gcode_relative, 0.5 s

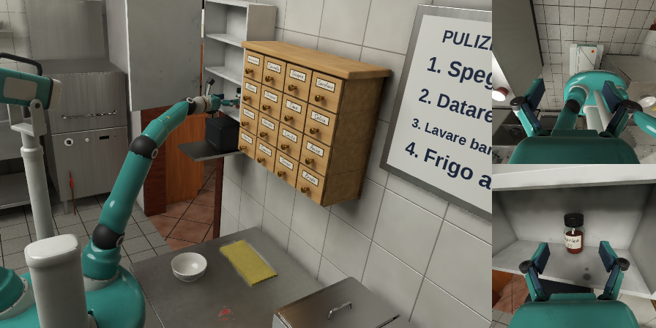R 284 -806 1484, 21 -98 0, -98 -21 0, 85. L 415 197 1323, 0 0 -100, 0 -100 0, 96. Camera -1155 73 1943, 75 -52 -41, -54 -84 8

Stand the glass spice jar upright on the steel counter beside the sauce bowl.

T1 G91 G1 X11.7 Y-57.2 Z0.0 A0.5 B-0.2 C0.1 S84.6
